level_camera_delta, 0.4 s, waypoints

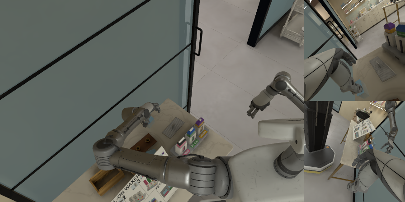R 496 1227 745, 3 100 2, -89 4 -45, 57, tips 13 14 134, 26 87 136, 7 87 135, -11 43 71. L -94 1281 782, 13 99 11, -61 17 -77, 74, tips 11 -6 134, 25 -96 136, 7 -96 135, -11 -44 71. Base. Camera 1438, -7 82 57, 100 8 0

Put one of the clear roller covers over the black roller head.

R500500500500500500499t499500500i500500500m500500500r500500499 L467555535506497500501t500500500i500500500m500500500r500500500 B500500500
